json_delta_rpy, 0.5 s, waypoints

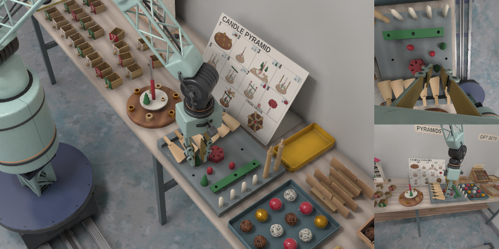R 151 -764 41, 1 2 -100, -84 54 0, 30. Base. Camera -647 -1267 1281, 54 37 -75, 56 -83 -1

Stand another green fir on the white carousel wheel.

{"arm": {"position": {"x": 0.1, "y": 0.1, "z": -4.3}, "rotation": {"roll": -0.8, "pitch": 0.2, "yaw": 0.0}, "grip": 0.00}, "base": {"forward": 0.1, "left": 0.0, "turn_left": 0.0}}
